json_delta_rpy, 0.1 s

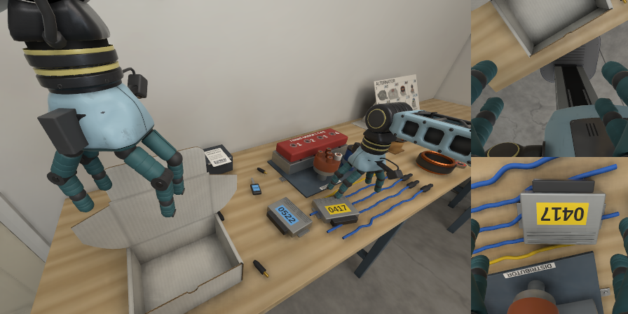R 590 -313 121, 0 0 -100, -27 96 0, 112, tips 19 -66 131, 19 66 131, -19 66 131, -19 -66 131. L 309 150 342, 0 0 -100, 0 -100 0, 86, tips 19 51 131, 19 -51 131, -19 -51 131, -19 51 131. Base. Head 4 34. Camera 144 8 518, 82 6 -57, 7 -100 0

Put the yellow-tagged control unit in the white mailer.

{"left": {"grip": 0.78}, "base": {"forward": 4.4, "left": 8.0, "turn_left": -0.3}}
